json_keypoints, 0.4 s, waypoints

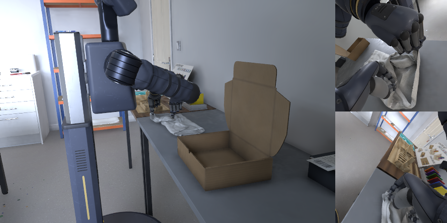R 276 304 50, 0 -1 -100, 10 99 0, 0, tips 14 45 121, 17 53 123, 7 45 63, -10 43 56, -22 42 51. L 400 286 25, 0 0 -100, 48 88 0, 0, tips 16 -39 123, 18 -52 124, 6 -45 63, -10 -43 56, -22 -42 51. Base. Camera -38 -1119 433, 27 93 -25, 96 -28 -4
{"right": {"points": [275.6, 304.6, 170.1, 275.0, 294.1, 50.1, 277.0, 313.9, 50.1], "thumb": [13.7, 45.0, 121.2], "index": [17.0, 53.2, 123.3], "middle": [6.8, 44.9, 63.1], "ring": [-9.8, 43.2, 55.7], "little": [-22.0, 41.8, 50.7]}, "left": {"points": [399.8, 285.5, 144.5, 404.4, 294.6, 24.5, 394.8, 277.0, 24.5], "thumb": [16.3, -38.5, 122.9], "index": [18.3, -52.5, 123.6], "middle": [6.5, -44.5, 62.7], "ring": [-10.1, -42.8, 55.8], "little": [-21.8, -41.7, 51.0]}, "base": [0.0, 0.0, 0.000]}

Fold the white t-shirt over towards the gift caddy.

{"right": {"points": [275.9, 303.6, 170.1, 275.0, 294.0, 50.1, 277.0, 313.9, 50.1], "thumb": [19.1, 68.0, 108.0], "index": [22.0, 27.4, 108.5], "middle": [6.8, 44.9, 63.0], "ring": [-9.9, 43.4, 55.6], "little": [-21.4, 41.8, 51.3]}, "left": {"points": [400.8, 286.0, 153.3, 405.5, 295.1, 33.3, 395.9, 277.5, 33.3], "thumb": [17.4, -58.8, 114.3], "index": [19.7, -34.8, 115.1], "middle": [6.4, -43.8, 63.5], "ring": [-10.3, -42.8, 55.6], "little": [-21.2, -40.9, 51.4]}, "base": [0.0, 0.0, -0.001]}
